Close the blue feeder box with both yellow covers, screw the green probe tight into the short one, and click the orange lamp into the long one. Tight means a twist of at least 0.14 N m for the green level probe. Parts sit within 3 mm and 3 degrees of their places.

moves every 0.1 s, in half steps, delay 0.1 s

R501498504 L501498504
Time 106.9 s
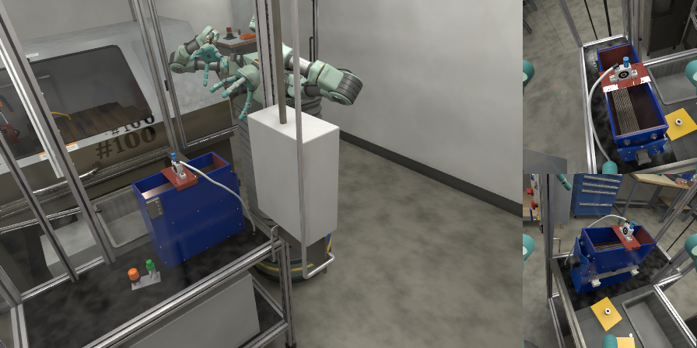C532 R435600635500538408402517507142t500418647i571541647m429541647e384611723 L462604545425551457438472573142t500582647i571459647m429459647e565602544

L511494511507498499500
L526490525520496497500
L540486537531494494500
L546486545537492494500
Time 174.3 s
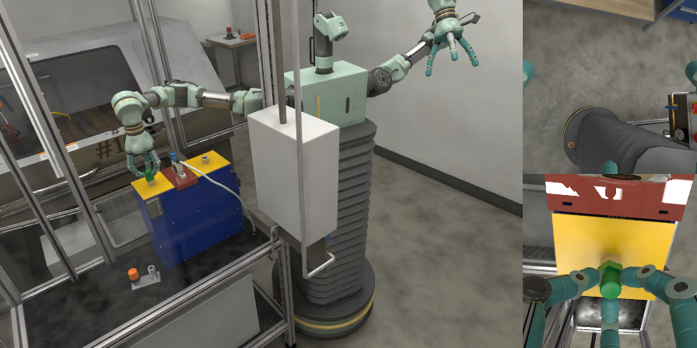C532 R391647509500600501536501407025t500480646i518510646m483510646e415603573 L654592550503581442464447424142t500582647i571459647m429459647e680587633

R501498501500376500500
R501498501499376499500e506472503
R500498503499374499500
R500498503500374500500e506476503
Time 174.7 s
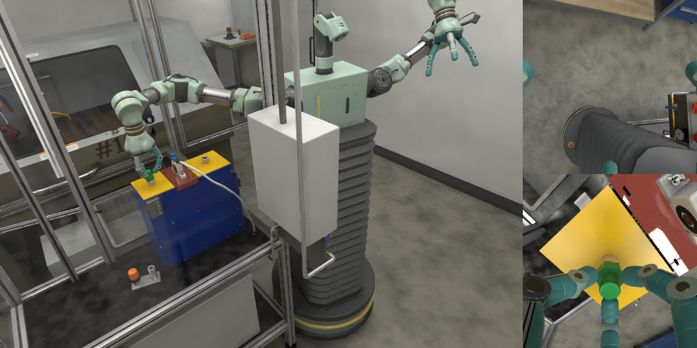C532 R391647509500600500592500461027t500478647i519511646m482511647e416598574 L654592550503581442464447424142t500582647i571459647m429459647e680587633

R501496501500374500500
R501496499500374500500
R500498500500376500500e504478496
R500498503500376500500
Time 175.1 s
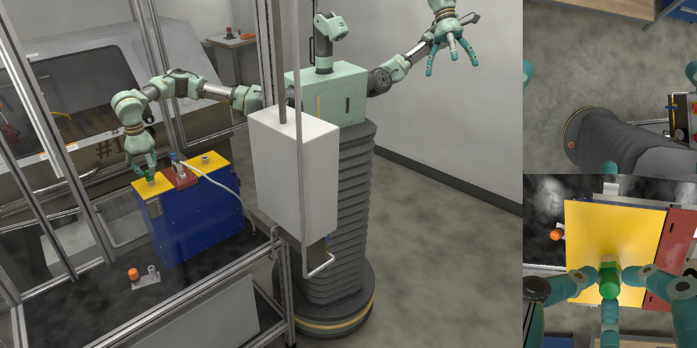C532 R391647509500600501592500538027t500478647i519511646m482511647e417593574 L654592550503581442464447424142t500582647i571459647m429459647e680587633

R500498503500374500500
R500496503500374500500e506482500
R501498501499374499500
R501498501499376499500
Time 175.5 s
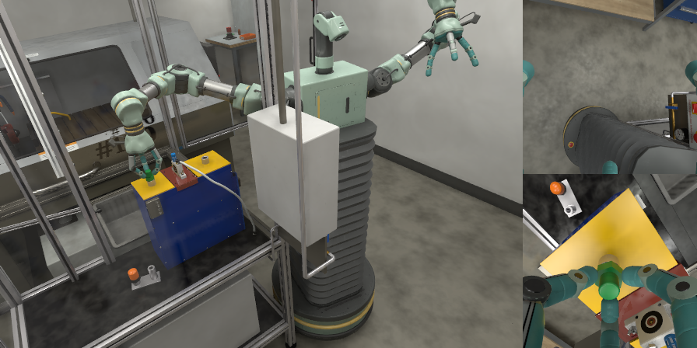C532 R391647510500600501546499589027t500478647i519511646m482511647e418590574 L654592550503581442464447424142t500582647i571459647m429459647e680587633

R501498501500374500500e504484499
R501498501500374500500
R501498501500374500500
R501498501500376500500e504488496
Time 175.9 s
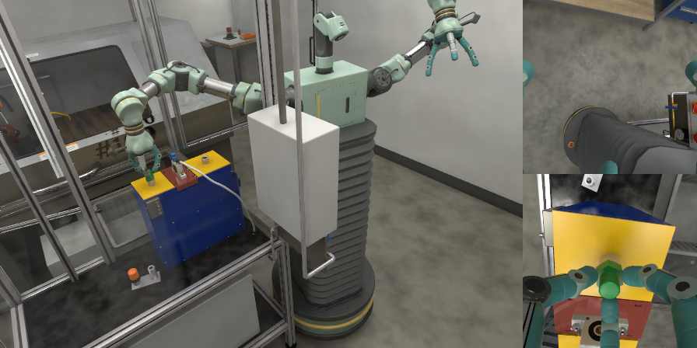C532 R391647509500600500460500591027t500478647i519511646m482511647e419586573 L654592550503581442464447424142t500582647i571459647m429459647e680587633

R500496500500376500500
R500496500500374500500
R499496501500374500500e503488497
R500498503501384499500
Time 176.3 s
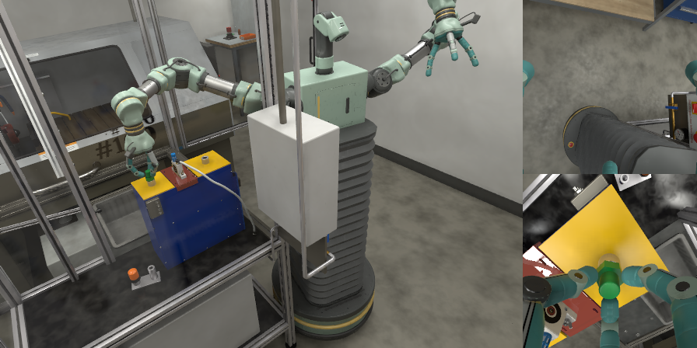C532 R391647509500600501406499535027t500478647i519511646m482511647e420583573 L654592550503581442464447424142t500582647i571459647m429459647e680587633

R500498503500422500500
hold
R501498501
hold
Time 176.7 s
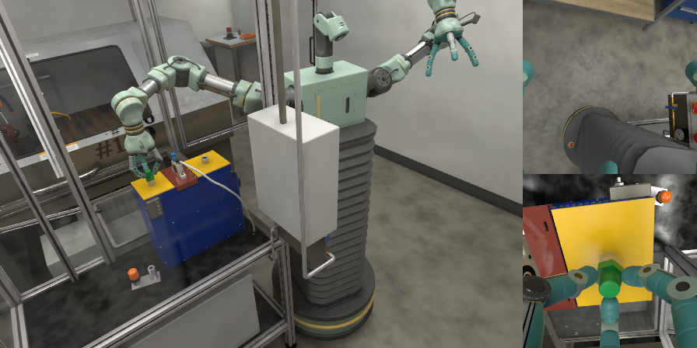C532 R391647510499600500400499502027t500478647i519511646m482511647e420583573 L654592550503581442464447424142t500582647i571459647m429459647e680587633

hold
Rt500506500i496498500m504498500
hold
Rt500506500m504497500
Rt500501500i496498501m505497500
Ri496498500
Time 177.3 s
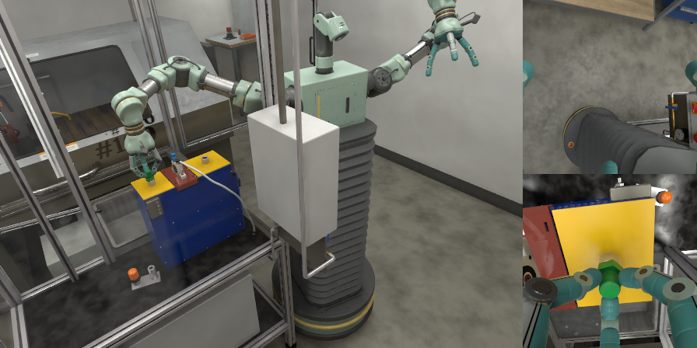C532 R391647509499600500400499502019t500483647i515509646m485509647e420583573 L654592550503581442464447424142t500582647i571459647m429459647e680587633

Rt500503499i499499499m502499499
Rt500514494i487492492m513492492
Rt500522488i477487484m523487483
R501498501500504500500t500522487i475486482m525486482
R501500501500516500500t500520489i477486484m523487484
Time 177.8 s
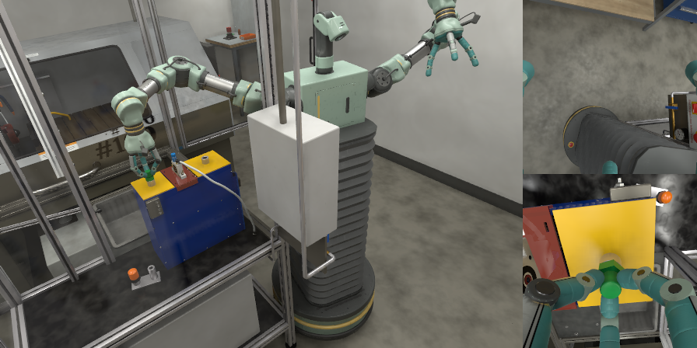C532 R391648509500600500400500502013t500486646i513508646m488507646e420583573 L654592550503581442464447424142t500582647i571459647m429459647e680587633

R500500503500538500500
R499500501500572500500t500520489i476485483m523486483e496512501
R499500501500602500500
R499500501500618500500
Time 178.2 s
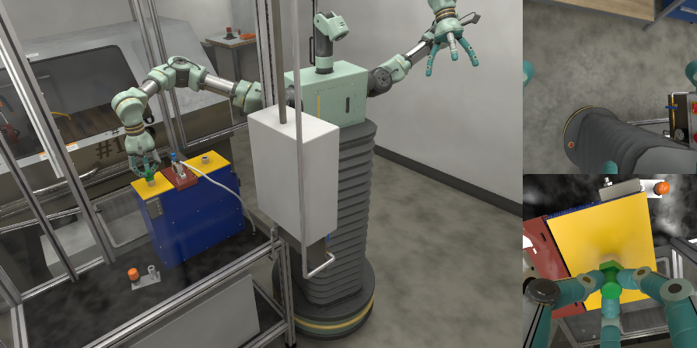C532 R391648509500600501405500532013t500486646i514508646m488508646e420584573 L654592550503581442464447424142t500582647i571459647m429459647e680587633

R499500501500622500500e496516504
R500500503500624500500
R500500503500624500500
R500500503500626500500e494516503
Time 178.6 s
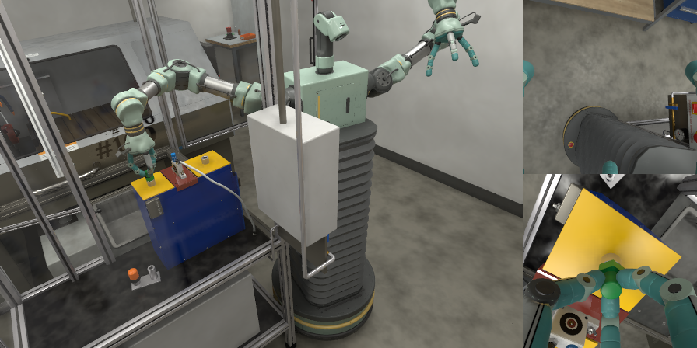C532 R391648509500600500446500584013t500486646i514508646m488507646e419586573 L654592550503581442464447424142t500582647i571459647m429459647e680587633

R500500503500626500500
R500500503501624501500
R499500504501624501500e494522503
R499500504501624501500i475487482
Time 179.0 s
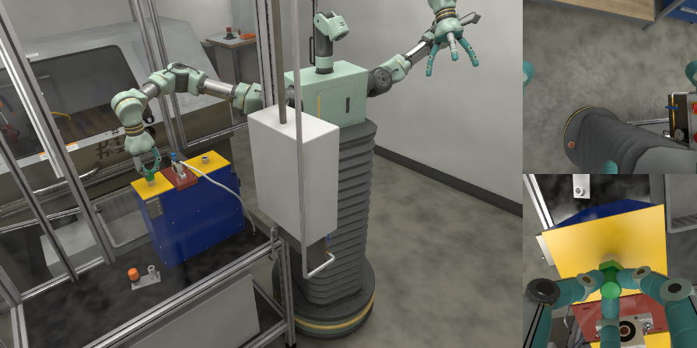C532 R391648509500600500522500598013t500486646i514507646m488507645e418589574 L654592550503581442464447424142t500582647i571459647m429459647e680587633

R500500506500626500500
R500500506500626500500
R501500504500624500500e494524503
R501500504500624500500t500521488i475486482m523485483
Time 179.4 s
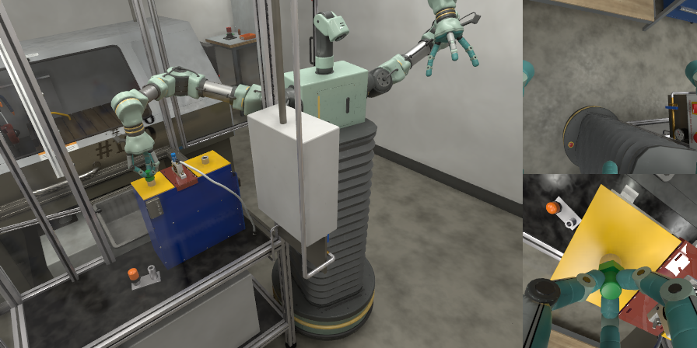C532 R391648509500600500590500544013t500486646i513508645m488507646e417593574 L654592550503581442464447423142t500582647i571459647m429459647e680587633

R500498503500624500500
R500498503500626500500e493526499
R500500503500626500500
R500500503500624500500
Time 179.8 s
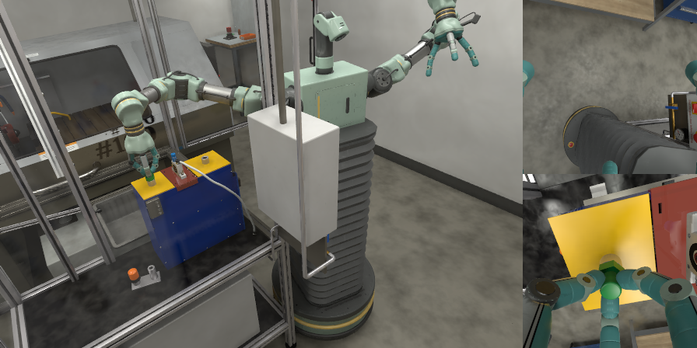C532 R391648509500600500594500467013t500486646i513508646m488507646e416598574 L654592550503581442464447424142t500582647i571459647m429459647e680586633

R500498503500624500500e494528497
R500498503500624500500
R501498501500624500500
R501498501500624500500e494530494
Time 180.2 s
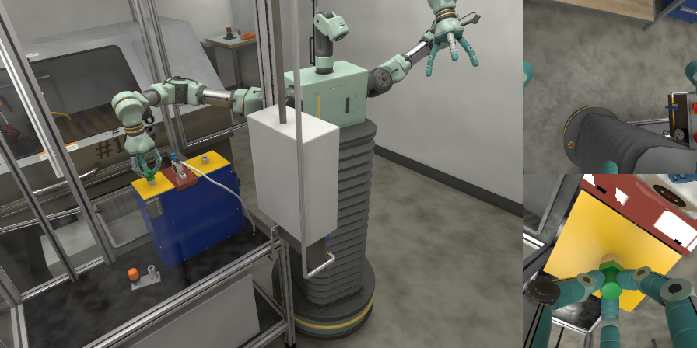C532 R391648510500600500543500410013t500486646i513508646m488507646e415603574 L654592550503581442464447424142t500582647i571459647m429459647e680587633

R501498501500624500500
R500498500500624500500
R500498500500626500500e494536492
R501498501500626500500
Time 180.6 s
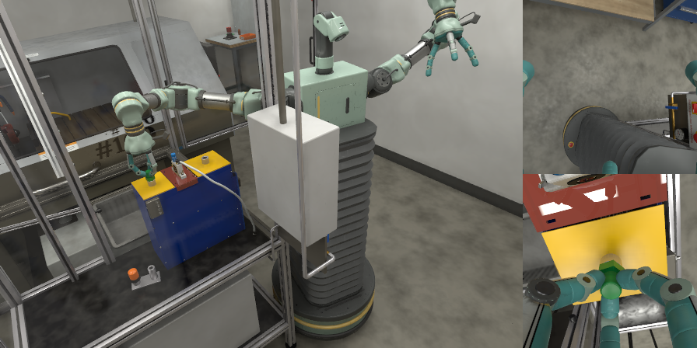C532 R391648509500600501467501406013t500486646i513508646m488507645e414609572 L654592550503581442464447424142t500582647i571459647m429459647e680587633

R501498501500614500500
R501498501500576500500
hold
hold
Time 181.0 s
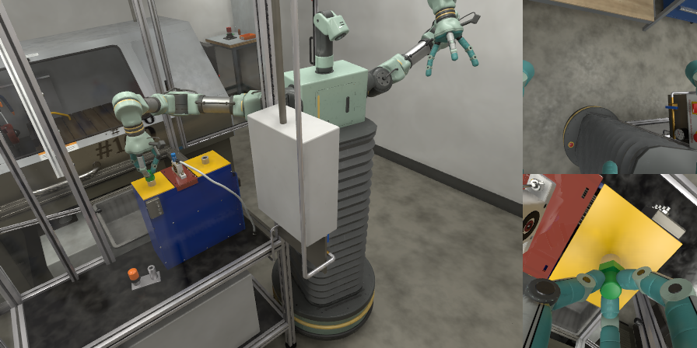C532 R391648509500600501418501443013t500486646i513508646m488507645e413612571 L654592550503581442464447424142t500582647i571459647m429459647e680587633

hold
Rt500520488i475486483m522486484
Rt500510495i487493493m511493494
R499496501500494500500t500499500i500500501m500500501
R499496501500460500500t500498500i501501500m499501500
R499496501500420500500t500498500i502501500m498501500
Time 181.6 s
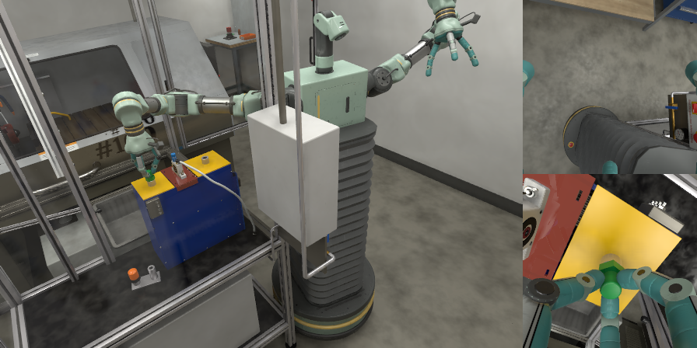C532 R391648509500600501418501443015t500485647i514508646m487507646e413612571 L654592550503581442464447424142t500582647i571459647m429459647e680587633

R501498501500392500500t500497499i503501499m497502499
R501498501500384500500t500491500i508504500m492505500e504476507
R501498501500384500500t500487500i512506500m489506500
R501496501499384499500t500490500i508505500
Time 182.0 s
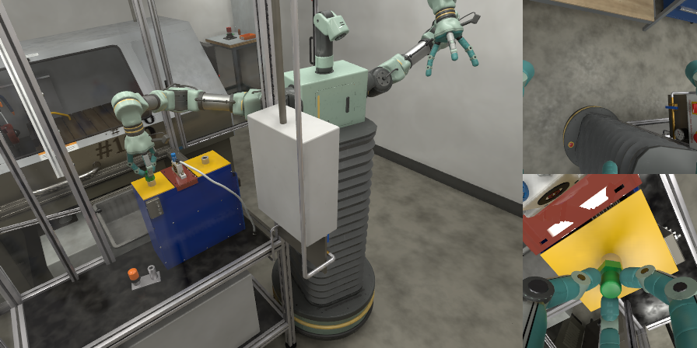C532 R391648509500600501472501404028t500478647i520511646m482511646e414607572 L654592550503581442464447423142t500582647i571459647m429459647e680587633

R501496501499384499500m494503501
R501496501500384500500i501501500e504476504
R501498501500384500500
R501498501500382500500
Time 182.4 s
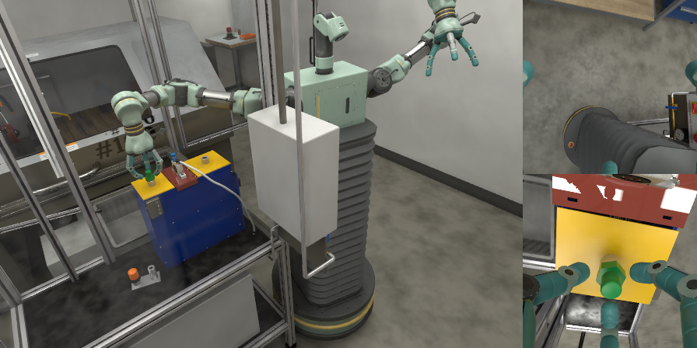C532 R391648509500600501535501406043t500470646i526515646m474514647e415603573 L654592550503581442464447424142t500582647i571459647m429459647e680587633

R500498503500382500500
R500498503500384500500
R501498501499384499500e506478503
R501498501499384499500
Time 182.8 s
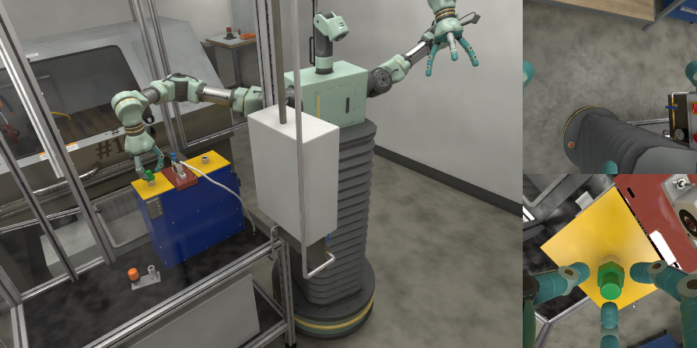C532 R391648510500600501589501455044t500470646i526515646m474514647e416597574 L654592550503581442464447424142t500582647i571459647m429459647e680587633

R500498500499382499500
R500498500500384500500e506480500
R501496501500384500500
R501500501500388500500
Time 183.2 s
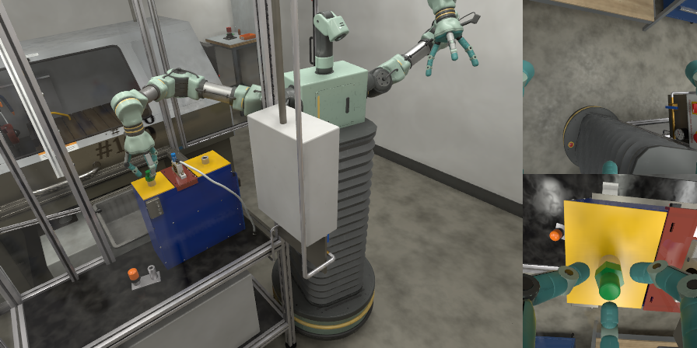C532 R391648509500600501593500536044t500470646i526515646m474514647e417592574 L654592550503581442464447424142t500582647i571459647m429459647e680587633

R500516503500408500500e501498501
R500530503500436500500
R501528501500466500500
hold
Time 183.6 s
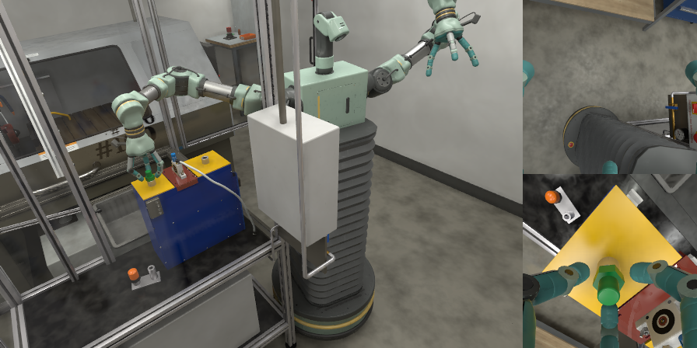C532 R391650510500600501564499577044t500470646i526515646m474514647e417592574 L654592550503581442464447424142t500582647i571459647m429459647e680587633

hold
hold
Rt500504501i498498501m504498500
Rt500511501i491495501m510494500
Rt500511500i490494500
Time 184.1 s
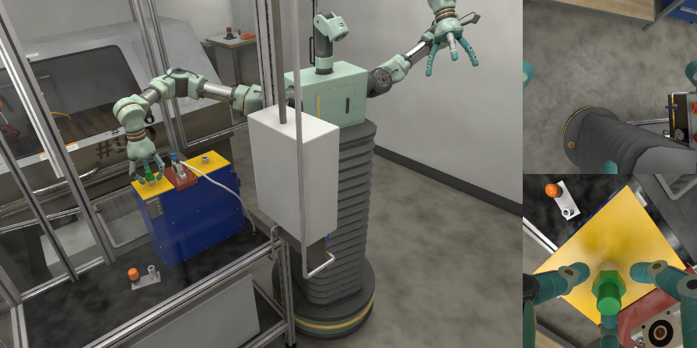C532 R391652509500600501560499580043t500471647i526515646m475514647e417593574 L654592550503581442464447424142t500582647i571459647m429459647e680587633

Rt500507500i495497500m506497500
Rt500503498i498499499m503498498
Rt500512494i487493493m514491492
R500498503500502500500t500520490i477487486m524486485
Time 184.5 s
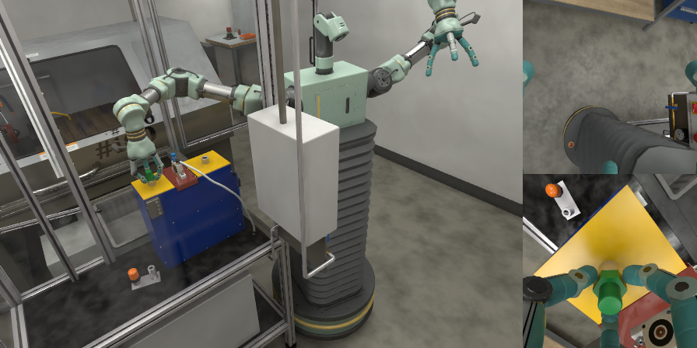C532 R391652509500600501560499580029t500478647i519511647m481511647e417593574 L654592550503581442464447424142t500582647i571459647m429459647e680587633

R499500501500514500500t500523488i473485483m528483482
R499500501499534501500t500526486i470483479m531481478
R500500503499568501500i470482479m532481477
R500500503500596500500t500526486e494522503
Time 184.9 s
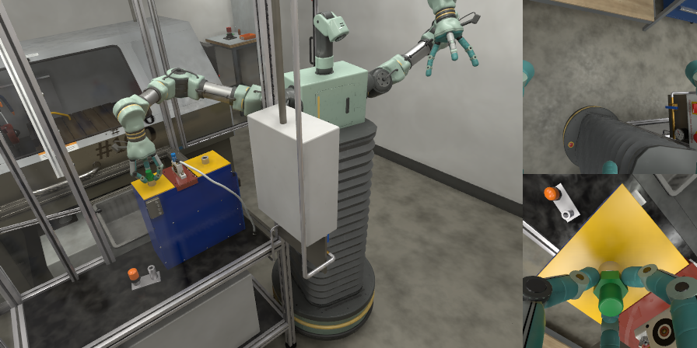C532 R391653509500600501566499575025t500480646i518511646m482511646e417593574 L654592550503581442464447424142t500582647i571459647m429459647e680587633

R500500503500614500500t500521490i475486485m526484484
R499500501500620500500t500521489m526484483
R500500503500620500500t500523488i472484482m528482481e494526500
R500500503500620500500t500525486i470482479m531481477
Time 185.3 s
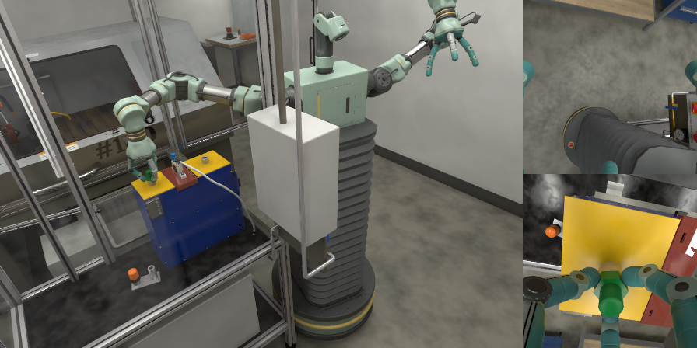C532 R391653509500600500598500518025t500480646i518511646m482511646e416597574 L654592550503581442464447424142t500582647i571459647m429459647e680587633

R500500500500620500500
R500500500500622500500i470483479e494528497
R500498500500622500500
R499498501500622500500
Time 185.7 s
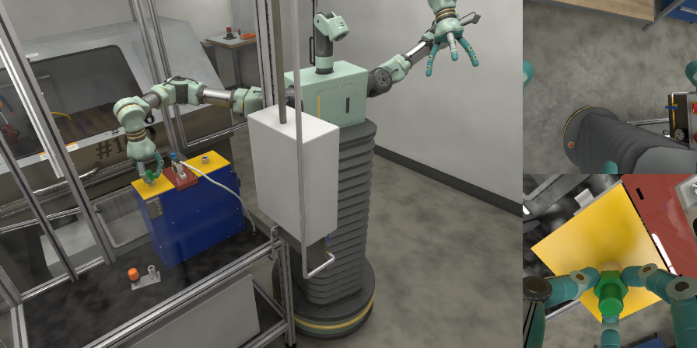C532 R391653509500600500584500445025t500480646i518510646m483511646e415602574 L654592550503581442464447424142t500582647i571459647m429459647e680587633

R500500500501620501500i469483478m531480477e494534494
R501498501501620501500t500520490i474487485m524482484
R501498501500620500500t500521489i472488483m523480483
R501498501500614500500t500524487i467489480m524477481
